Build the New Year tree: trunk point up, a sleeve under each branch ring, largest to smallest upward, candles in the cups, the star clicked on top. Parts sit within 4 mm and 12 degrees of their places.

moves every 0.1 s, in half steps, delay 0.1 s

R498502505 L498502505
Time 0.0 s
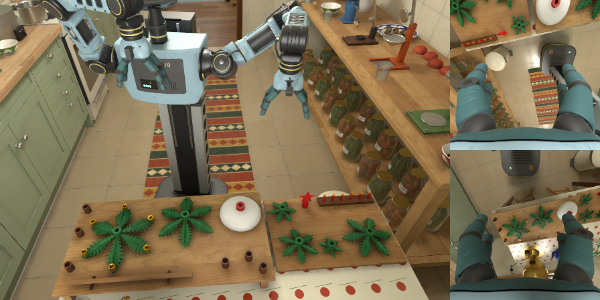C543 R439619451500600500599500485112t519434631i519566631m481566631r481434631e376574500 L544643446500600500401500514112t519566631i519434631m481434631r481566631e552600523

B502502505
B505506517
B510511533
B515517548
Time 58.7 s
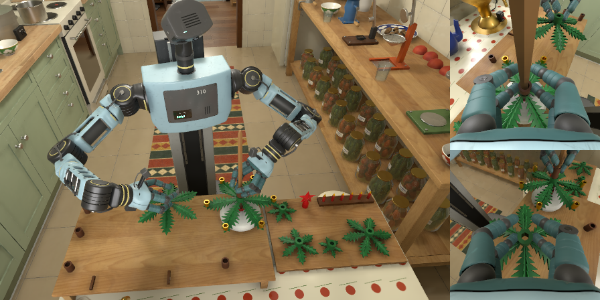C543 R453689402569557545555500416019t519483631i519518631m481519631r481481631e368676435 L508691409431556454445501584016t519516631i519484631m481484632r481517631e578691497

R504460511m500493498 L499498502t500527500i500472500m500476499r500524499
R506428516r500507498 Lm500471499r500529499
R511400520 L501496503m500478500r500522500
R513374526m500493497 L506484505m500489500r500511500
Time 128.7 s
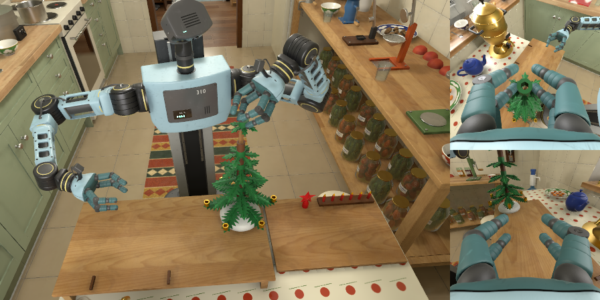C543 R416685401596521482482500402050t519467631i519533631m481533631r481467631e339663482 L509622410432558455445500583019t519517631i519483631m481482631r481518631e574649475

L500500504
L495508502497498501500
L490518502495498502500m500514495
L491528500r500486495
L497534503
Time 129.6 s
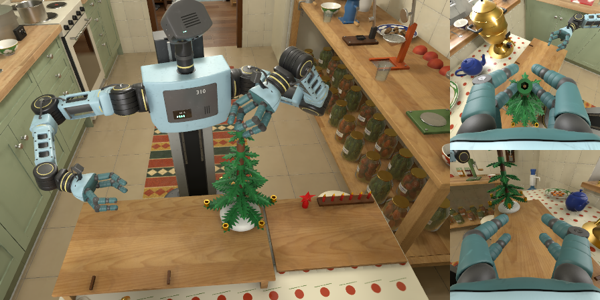C543 R416685401596521482482500402050t519467631i519533631m481533631r481467631e339663482 L508631409432556453444502583019t519517631i519483631m481482631r481518631e577655478

L501518503
hold
hold
Lm500515494
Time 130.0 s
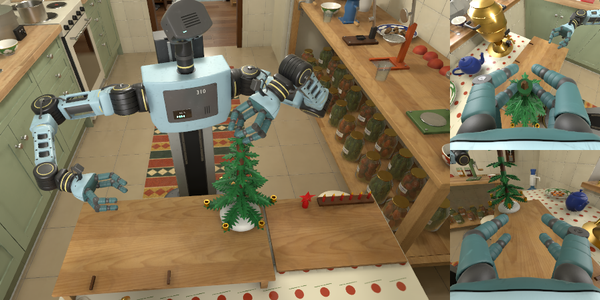C543 R416685401596521482482500402050t519467631i519533631m481533631r481467631e339663482 L508635409432556453444502583019t519517631i519483631m481482631r481518631e578658479

Lr500485494
Lt500506500i500494499m500509495r500492495
Lt500518501i500482500m500495498r500505498
Lt500518500i500482500m500491498r500509498
Lm500488499r500512499
Lm500487501r500513501
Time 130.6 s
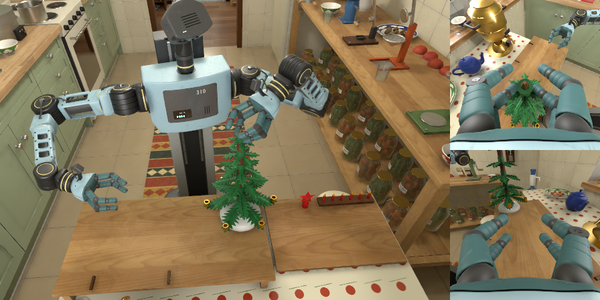C543 R416685401596521482482500402050t519467631i519533631m481533631r481467631e339663482 L508635409432556453444502583049t519533631i519468631m481477629r481523629e578658479

Lm500489502r500511502
hold
hold
hold
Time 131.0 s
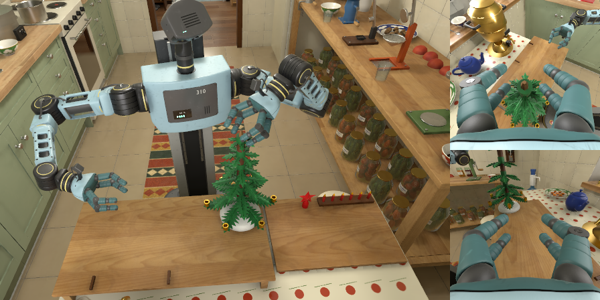C543 R416685401596521482482500402050t519467631i519533631m481533631r481467631e339663482 L508635409432556453444502583056t519536631i519464631m481466631r481534631e578658479

hold
L501496503m500499500
L506484505
L515472511
L538472528
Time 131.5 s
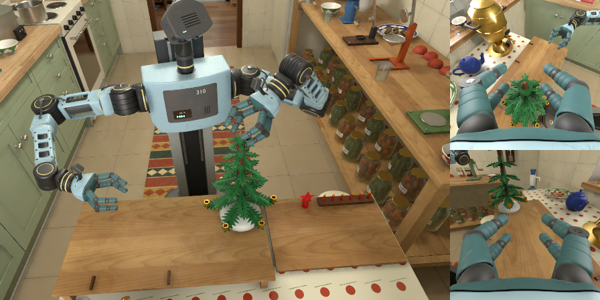C543 R416685401596521482482500402050t519467631i519533631m481533631r481467631e339663482 L508633410432556453444502583056t519536631i519464631m481464631r481536631e578658479

L562484542501500498500
L585518541504502491500
L595552532509504484500
L597586518513506477500
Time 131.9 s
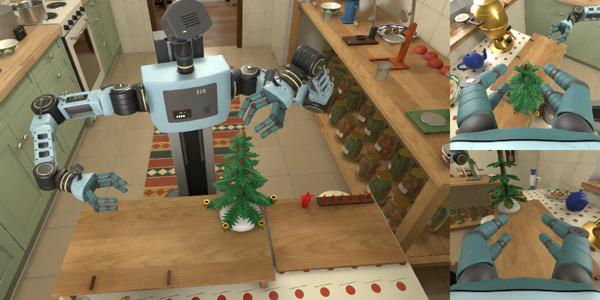C543 R416685401596521482482500402050t519467631i519533631m481533631r481467631e339663482 L519633416433558454444502583056t519536631i519464631m481464631r481536631e581657484

L594606506514506474500
L593616503516506470500
L594616506516506470500
L598612512517506468500
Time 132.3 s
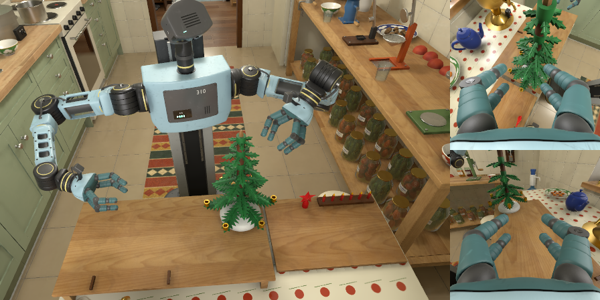C543 R416685400596521482482500402050t519467631i519533631m481533631r481467631e339663482 L537652417442571461448504585056t519536631i519464631m481464631r481536631e585662493

L602608518516508470500
L606602524515508467500
L609598530515506467500
L613590536515506467500
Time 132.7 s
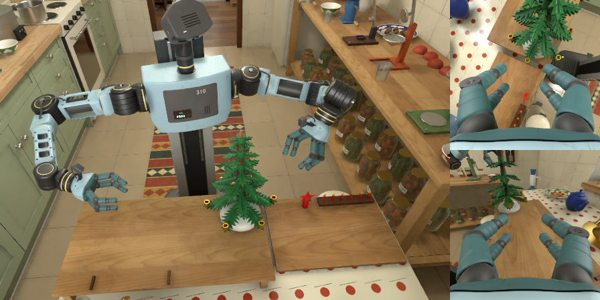C543 R416685401596521482482500402050t519467631i519533631m481533631r481467631e339663482 L558674421457586472453505588056t519536631i519464631m481464631r481536631e588665502

L613582541516506470500
L604570541514506474500
L591558537513504475500
L569540532509504480500
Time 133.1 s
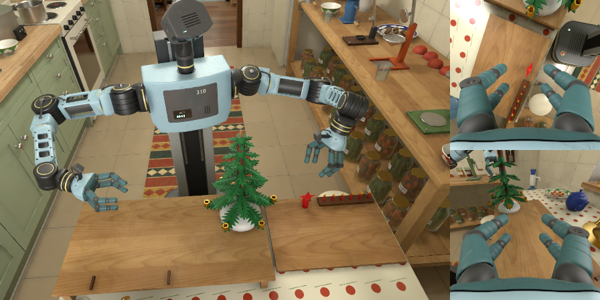C543 R416685401596521482482500402050t519467631i519533631m481533631r481467631e339663482 L577687428470594481457504590056t519536631i519464631m481464631r481536631e589665509

L547528522507502485500
L526514514
hold
hold
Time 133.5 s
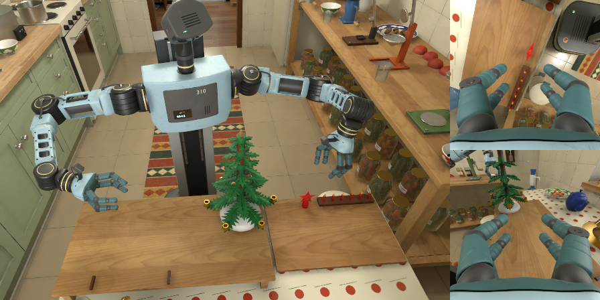C543 R416685401596521482482500402050t519467631i519533631m481533631r481467631e339663482 L584691431476596485459504591056t519536631i519464631m481464631r481536631e589665511

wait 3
L497498501
hold
L498498499
hold
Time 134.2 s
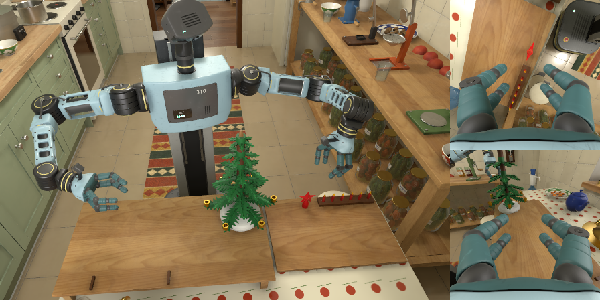C543 R416685401596521482482500402050t519467631i519533631m481533631r481467631e339663482 L584691431476596485458504591056t519536631i519464631m481464631r481536631e589664511

hold
hold
hold
R499496502 Le501492503
R499494502 L499500502
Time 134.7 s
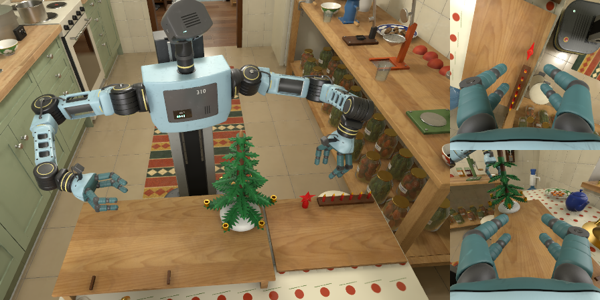C543 R416685401596521482482500402050t519467631i519533631m481533631r481467631e339663482 L584691430476596485459504591056t519536631i519464631m481464631r481536631e589664510

R499490502e501490498 Le502486505
R499486502e501484498 Le500486504
R501480503e500480500
R501476503e501476498 Le501480507
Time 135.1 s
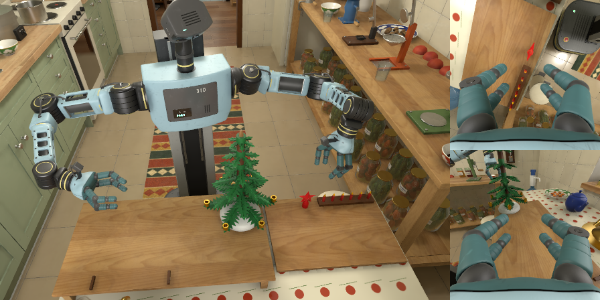C543 R416683401596521482482500402050t519467631i519533631m481533631r481467631e339661482 L583691430476596485458504591056t519536631i519464631m481464631r481536631e590662511

R499474502e501472498 Le501478507
R499470502e501468498 L499500502e501476507
R499466502e501466498 Le501472507
R499462502e501462498 Le500468509
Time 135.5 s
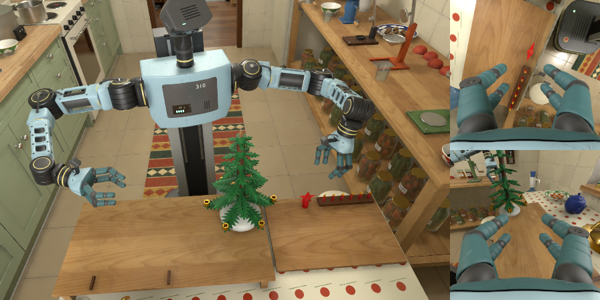C543 R416678401596521482482500402050t519467631i519533631m481533631r481467631e339657482 L583691430476596484459504591056t519536631i519464631m481464631r481536631e590659512

R499458502e501458498 Le500466509
R499456502e501454498 Le499462508
R501454503e501454498 Le499462506
R501450503e501452498 Le499458506
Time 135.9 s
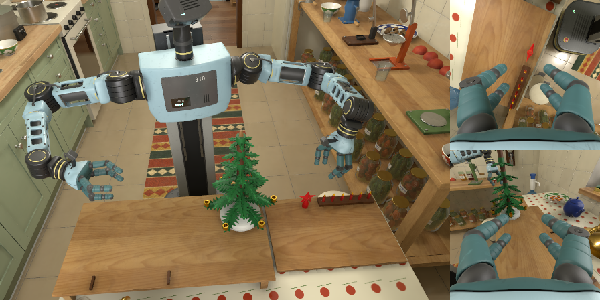C543 R416671401596521482482500402050t519467631i519533631m481533631r481467631e339650482 L583691430476596485458504591056t519536631i519464631m481464631r481536631e590652514

R499450502e500450500 Le499458506
R499448502e501448498 Le500458504
R499446502e500450500 Le498460504
R501444503e500450500 Le499460502
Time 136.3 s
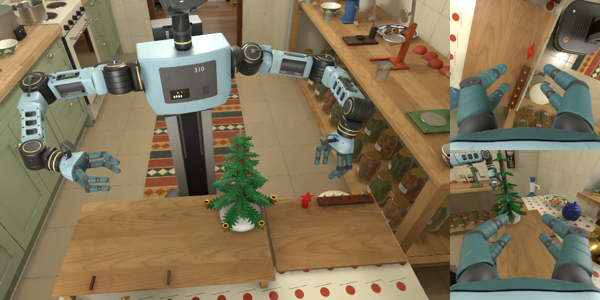C543 R416661401596521482482500402050t519467631i519533631m481533631r481467631e339639482 L584691430476596485458504591056t519536631i519464631m481464631r481536631e590643515

R499442502e500450500 Le499462502
R499448502e500454500 Le497466501
R499448502e500452500 Le498464499
R499448502e500452500 Le498462499
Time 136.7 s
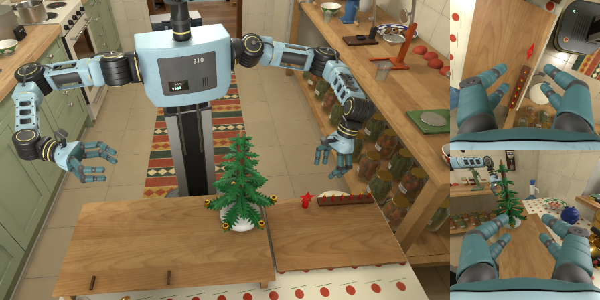C543 R416652401596521482482500402050t519467631i519533631m481533631r481467631e339632482 L583691430476596485459504591056t519536631i519464631m481464631r481536631e589638515

R499450502e500452500 Le498464499
R501454503e501454498 Le497466497
R501452503e501450498 Le497466497
R498450504e501450498 Le497466497
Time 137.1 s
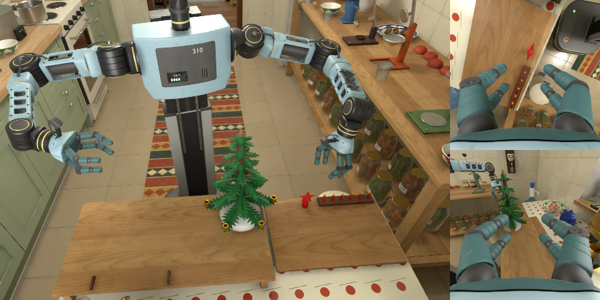C543 R416642400596521482482500402050t519467631i519533631m481533631r481467631e339622482 L583691430476596485459504591056t519536631i519464631m481464631r481536631e589630515

R498454504e500454500 Le497468497
R499456502e501458498 Le495470496
R499458502e501454498 Le496468494
R499458502e501452498 Le496468494
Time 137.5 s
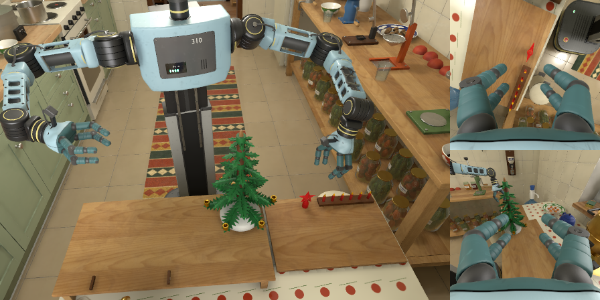C543 R416635401596521482482500402050t519467631i519533631m481533631r481467631e339615483 L583691430476596485459504591056t519536631i519464631m481464631r481536631e588626514

R499460502e501454498 L499498502e496470494
R501462503e501456498 Le494472493
R501466503e501460498 Le494474493
R499468502e501466498 Le496478494
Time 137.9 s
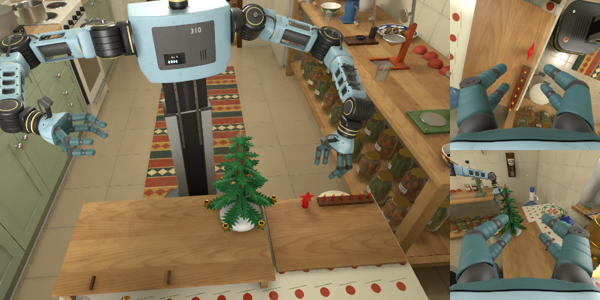C543 R416628401596521482482500402050t519467631i519533631m481533631r481467631e339605482 L583691430476596485459504591056t519536631i519464631m481464631r481536631e587619512

R499474502e501474498 Le497484497
R499478502e501478498 Le497488497
R499480502e500484500 L501496503
R498484504e500488500
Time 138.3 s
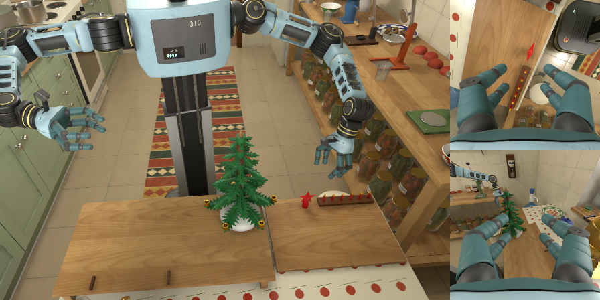C543 R416624400596521482482500402050t519467631i519533631m481533631r481467631e339602482 L583691430476596485458504591056t519536631i519464631m481464631r481536631e587617512

R498490504e500492500
hold
hold
R501498503
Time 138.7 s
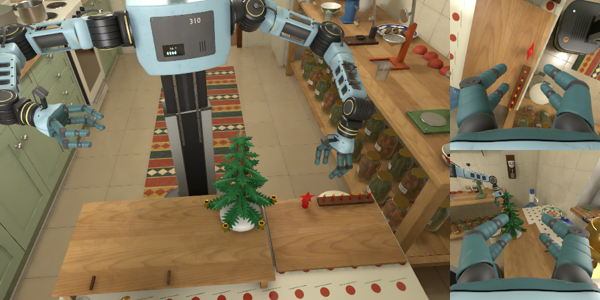C543 R416623401596521482482500402050t519467631i519533631m481533631r481467631e339600482 L584691430476596485458504591056t519536631i519464631m481464631r481536631e587616512

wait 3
R499498502 L496512500503502493500
L493530501507504485500
L487558499512506473500
L486578498519508463500
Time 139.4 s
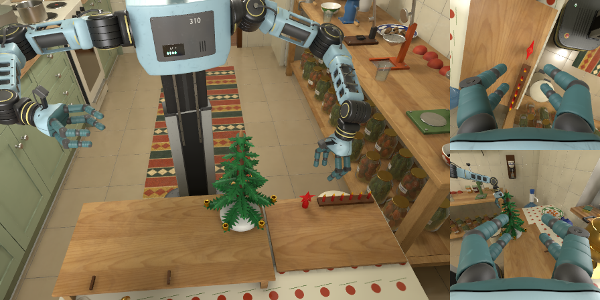C543 R416622401596521482482500402050t519467631i519533631m481533631r481467631e339600482 L583696430483598489461504592056t519536631i519464631m481464631r481536631e586618509

L486582496520508461500
L488572497517508464500
L492554499512506473500
L495542502510506478500
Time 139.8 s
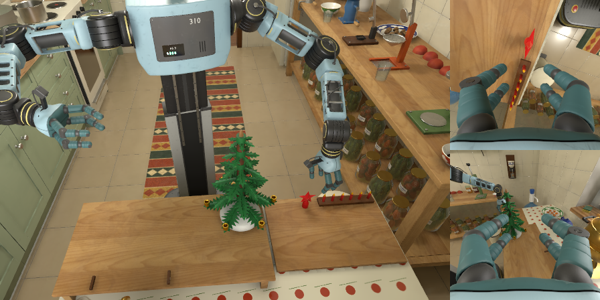C543 R416622400596521482482500402050t519467631i519533631m481533631r481467631e339600482 L581709430503600499465502594056t519536631i519464631m481464631r481536631e582624502

L500544504508504482500
L505552504506504483500
L509552504506502487500
L511544505504502491500
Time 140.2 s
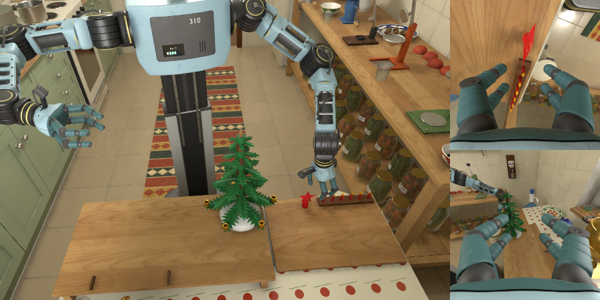C543 R416622401596521482482500402050t519467631i519533631m481533631r481467631e339600482 L582718430514599505468500595056t519536631i519464631m481464631r481536631e577629496

L508526506
L505512504
hold
hold
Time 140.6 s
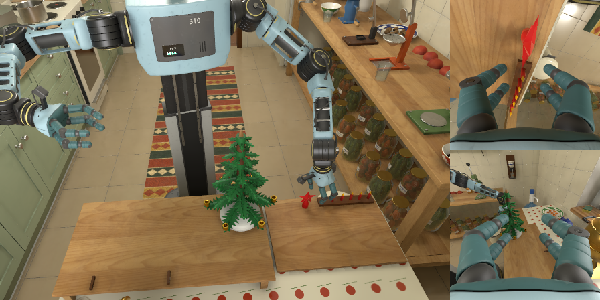C543 R416622400596521482482500402050t519467631i519533631m481533631r481467631e339600482 L583722430516598506469500595056t519536631i519464631m481464631r481536631e575631495

hold
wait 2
L501522498t500488500i500512500m500512500r500488500
L502544496
L500550496t500488500i500512500m500512500r500488500
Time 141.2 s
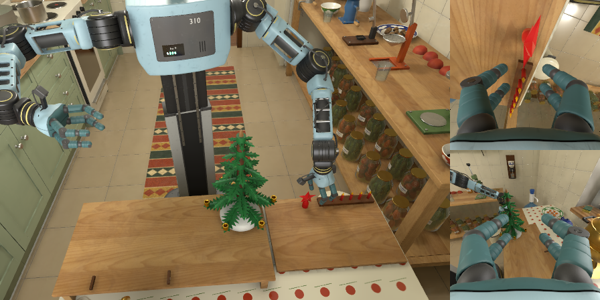C543 R416622401596521482482500402050t519467631i519533631m481533631r481467631e339600482 L583726430516598506468500595041t519528631i519471631m481471631r481529632e573633493

L499540497t500488500i500513500m500513500r500487500
L500522500t500488500i500513500m500513500r500487500
L501510503t500488500i500512500m500512500r500488500
Lt500496499i500506498m500506498r500493498
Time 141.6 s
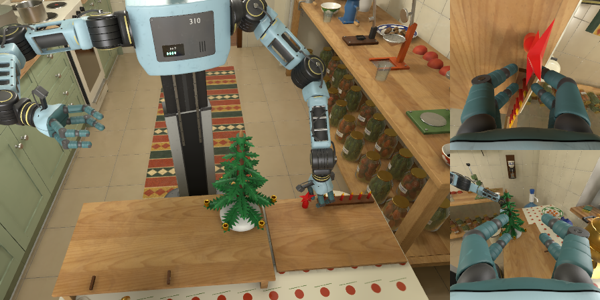C543 R416622400596521482482500402050t519467631i519533631m481533631r481467631e339600482 L583731429516598506469499595017t519516631i519483632m481483631r481517632e570635491

Lt500496500i500504500m500504500r500496500
Lt500497499i500505498m500505498r500495498
L499496502t500494498i500509497m500509497r500491497
L499482502t500492497i500513495m500513495r500487495
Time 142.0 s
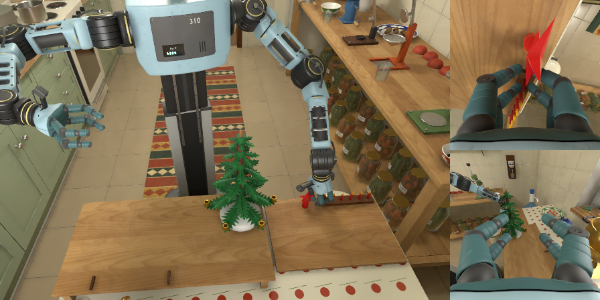C543 R416622401596521482482500402050t519467631i519533631m481533631r481467631e339600482 L583731429517598506469500595005t519511631i519489630m481488631r481511631e570635491

L503466503m500512495r500488495
L513452506t500496498i500507497
L523446513t500504502i500494503m500500501r500501501
L520452514
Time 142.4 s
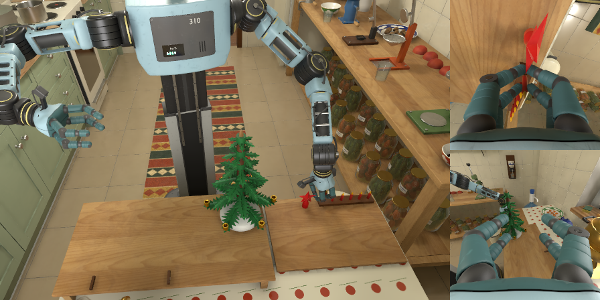C543 R416622400596521482482500402050t519467631i519533631m481533631r481467631e339600482 L585724430517598506469500595000t519508629i519494629m481489631r481511631e574632494

L510460516i500495502e525474518
L502460519r500499500
L496454523
L493450525m500502499
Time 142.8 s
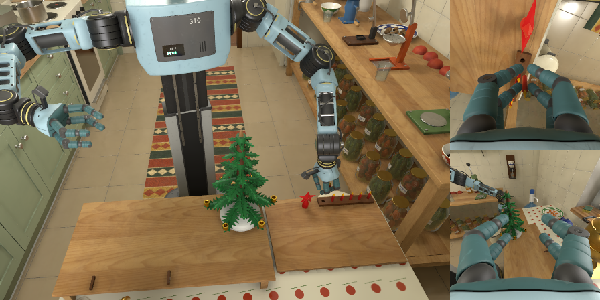C543 R416622400596521482482500402050t519467631i519533631m481533631r481467631e339600482 L586716433517598505469500595005t519511631i519490631m481488632r481512632e579627499

L490452526r500498499
L489460524
L484466521500502500500m500502499
L466466522500508500500r500497499
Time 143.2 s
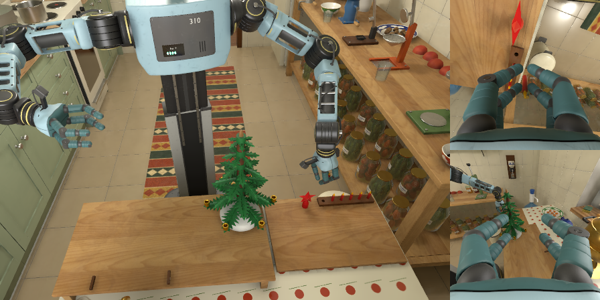C543 R416622401596521482482500402050t519467631i519533631m481533631r481467631e339600482 L584709437517598505469500595005t519511631i519490631m481488631r481512632e582624503

L441462528500516500500m500503499
L406464532500530500500
L376472536502544501500
L355480537502552501500
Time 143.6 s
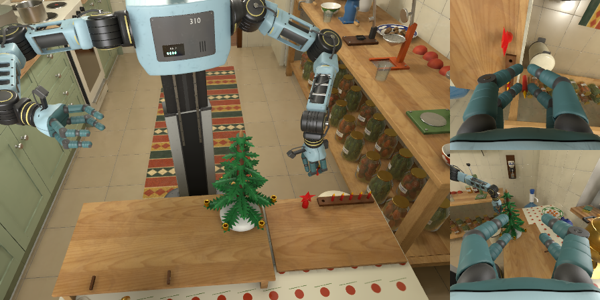C543 R416622400596521482482500402050t519467631i519533631m481533631r481467631e339600482 L573703441518598503481501598005t519511631i519490631m481488631r481512631e584620507

L347484538502556501500
L343484536501558503500m500503499r500497498e484524473
L342484533501558503500r500496498
L342482529501560503500
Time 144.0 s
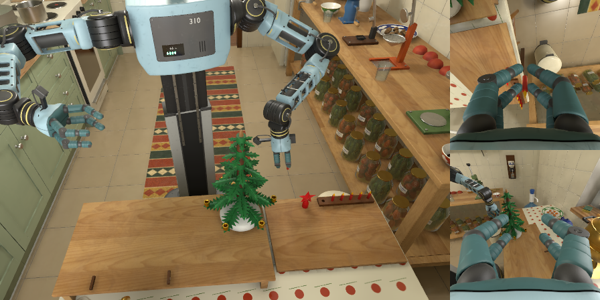C543 R416622400596521482482500402050t519467631i519533631m481533631r481467631e339600482 L545700447518598497516500599005t519511631i519490631m481488631r481512631e583623506

L342478524500560500500m500504499
L345474517500562500500
L347470512500560500500
L357468501502558501500e424534415
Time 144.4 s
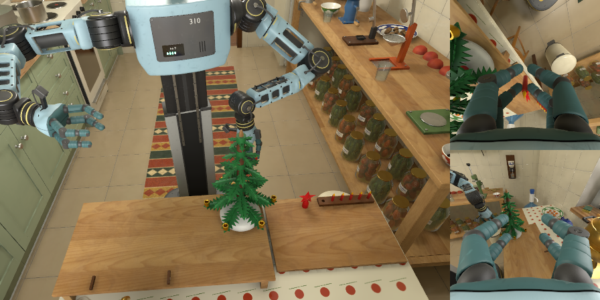C543 R416622400596521482482500402050t519467631i519533631m481533631r481467631e339600482 L517696451516598491551500586005t519511631i519490631m481489631r481511631e575631496

L371468494501554503500r500496499e424522417
L399472489499542502500
L427478491499530502500
L453484492499522502500m500504498
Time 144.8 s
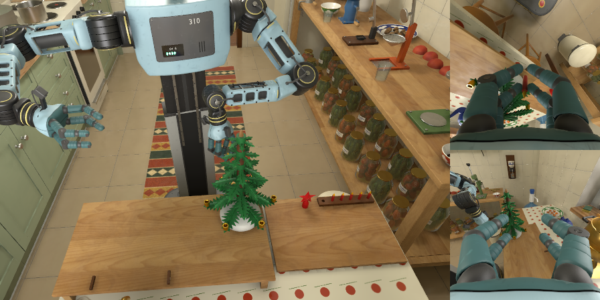C543 R416623400596521482482500402050t519467631i519533631m481533631r481467631e339600482 L495691449512598487575500567005t519511631i519490631m481489631r481511631e562636482

L468490488499516502500
L479506473500516500500m500505498
L488520459500514500500
L500528456500510500500r500495499
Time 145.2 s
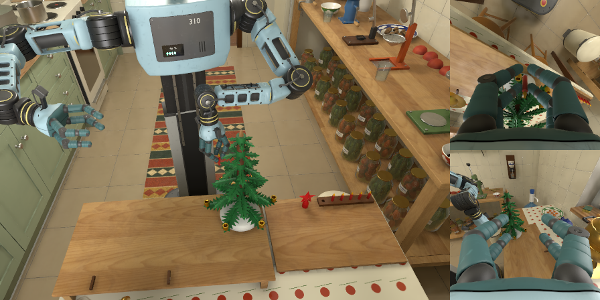C543 R416622401596521482482500402050t519467631i519533631m481533631r481467631e339600482 L489690445511598486582500558005t519511631i519490631m481489631r481511631e557637477

L509528465
L514518480499502502500
L510508493r500495498
L504502500
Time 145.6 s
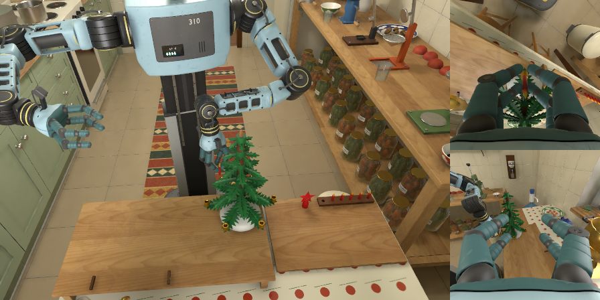C543 R416622400596521482482500402050t519467631i519533631m481533631r481467631e339600482 L490694439510598486583500555005t519511631i519490631m481489631r481511632e555637475

hold
hold
hold
hold
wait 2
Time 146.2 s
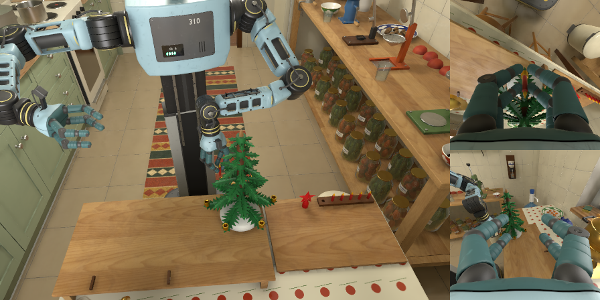C543 R416622400596521482482500402050t519467631i519533631m481533631r481467631e339600482 L490695439510598485584500555005t519511631i519490631m481489631r481511631e556637476

Lr500495497
L503500503
Lm500505498
hold
L503498503m500506498
